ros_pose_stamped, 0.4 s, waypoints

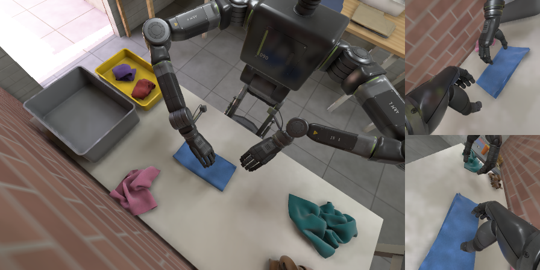R 453 -31 83, 0 4 -100, 10 99 4, 79, tips 15 0 124, 21 94 125, 4 94 125, -13 95 122, -28 95 106. L 374 140 148, 14 -6 -99, -91 38 -15, 50, tips 15 -14 124, 21 -79 125, 4 -79 125, -13 -80 122, -27 -82 110. Base. Camera 721 93 892, -38 -20 -90, -59 80 7
right_pose: {position: {x: 0.4531, y: -0.0311, z: 0.0835}, orientation: {x: 0.049, y: 0.999, z: 0.021, w: 0.001}}
right_gripper: {position: 0.0788}
right_thumb: {thumb_x: 0.0150, thumb_y: -0.0002, thumb_z: 0.1245}
right_index: {index_x: 0.0213, index_y: 0.0936, index_z: 0.1253}
right_middle: {middle_x: 0.0037, middle_y: 0.0936, middle_z: 0.1252}
right_ring: {ring_x: -0.0128, ring_y: 0.0947, ring_z: 0.1217}
right_little: {little_x: -0.0276, little_y: 0.0952, little_z: 0.1064}
left_pose: {position: {x: 0.3735, y: 0.1395, z: 0.1479}, orientation: {x: -0.553, y: 0.830, z: -0.063, w: 0.040}}
left_gripper: {position: 0.0498}
left_thumb: {thumb_x: 0.0146, thumb_y: -0.0145, thumb_z: 0.1241}
left_index: {index_x: 0.0214, index_y: -0.0792, index_z: 0.1252}
left_middle: {middle_x: 0.0036, middle_y: -0.0793, middle_z: 0.1251}
left_ring: {ring_x: -0.0129, ring_y: -0.0797, ring_z: 0.1216}
left_little: {little_x: -0.0271, little_y: -0.0818, little_z: 0.1095}
base: {forward: 0.0000, left: 0.0000, turn_left: 0.000}

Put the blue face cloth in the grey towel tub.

right_pose: {position: {x: 0.4592, y: -0.0105, z: 0.0252}, orientation: {x: -0.022, y: 1.000, z: 0.007, w: 0.001}}
right_gripper: {position: 0.0796}
right_thumb: {thumb_x: 0.0150, thumb_y: -0.0007, thumb_z: 0.1245}
right_index: {index_x: 0.0213, index_y: 0.0933, index_z: 0.1252}
right_middle: {middle_x: 0.0037, middle_y: 0.0934, middle_z: 0.1251}
right_ring: {ring_x: -0.0127, ring_y: 0.0952, ring_z: 0.1216}
right_little: {little_x: -0.0277, little_y: 0.0957, little_z: 0.1067}
left_pose: {position: {x: 0.3738, y: 0.1399, z: 0.1477}, orientation: {x: -0.553, y: 0.830, z: -0.063, w: 0.040}}
left_gripper: {position: 0.0500}
left_thumb: {thumb_x: 0.0147, thumb_y: -0.0142, thumb_z: 0.1241}
left_index: {index_x: 0.0213, index_y: -0.0794, index_z: 0.1252}
left_middle: {middle_x: 0.0037, middle_y: -0.0794, middle_z: 0.1251}
left_ring: {ring_x: -0.0128, ring_y: -0.0799, ring_z: 0.1216}
left_little: {little_x: -0.0271, little_y: -0.0819, little_z: 0.1095}
base: {forward: -0.0001, left: 0.0000, turn_left: 0.000}
